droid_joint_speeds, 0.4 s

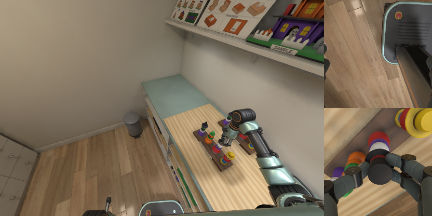R joints 8 37 102 39 -108 -153, 444 -407 986, 0 1 -100, -94 33 1, 18, tips 0 -17 144, 12 18 146, -12 18 146. L joints -52 4 121 2 -70 92, 125 249 806, 0 0 -100, -1 -100 0, 126, tips 0 75 145, 12 -74 147, -12 -74 147. Torso joints 850. Base. Camera 132 -5 1614, 70 -4 -71, -5 -100 0

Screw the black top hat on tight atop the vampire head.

[-0.01, 0.01, 0.00, 0.01, 0.01, 0.00, 0.97, 0.000, 0.000, 0.000, 0.000, 0.000, 0.000, 0.000, 0.000, 0.000, 0.00, 0.00, 0.00, 0.00, 0.00, 0.00, 0.00, 0.000, 0.000, 0.000, 0.000, 0.000, 0.000, 0.000, 0.000, 0.000, 0.000, 0.000, 0.000, 0.000]
